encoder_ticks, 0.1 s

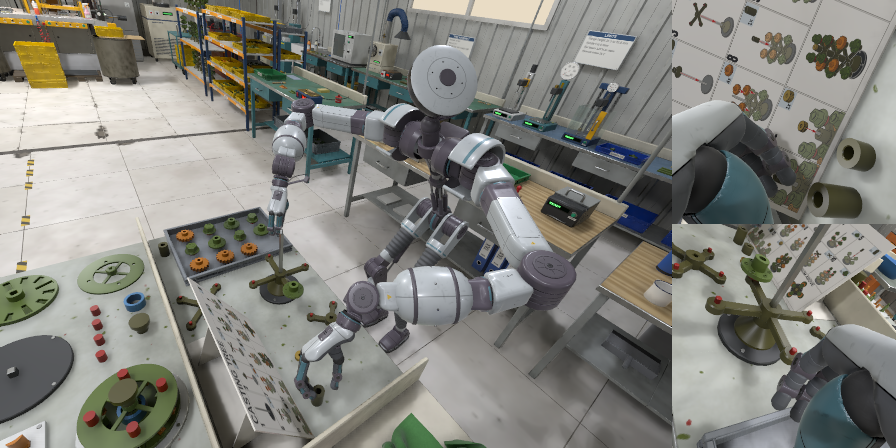R joints 111 66 -98 119 71 -41 14, 653 -206 873, 2 1 -100, 71 71 2, 40, tips 21 27 153, 34 88 155, 9 88 154. L joints 104 59 -90 96 36 -57 31, 845 419 851, 14 47 -87, -96 27 0, 42, tips 21 -27 153, 34 -89 155, 9 -89 154. Torso joints 421. Base. Camera 1133 719 1643, -53 -63 -57, -81 57 12
3311,2797,935,3399,2859,1577,2203,40,21,27,153,34,88,155,9,88,154,3233,2714,1019,3136,2457,1397,2398,42,21,-27,153,34,-89,155,9,-89,154,421,0,0,2048

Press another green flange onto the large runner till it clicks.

3304,2828,941,3316,3085,1585,1876,41,21,27,153,34,89,155,9,88,154,3233,2713,1019,3135,2457,1397,2398,42,21,-27,153,34,-89,154,9,-89,154,421,0,0,2048
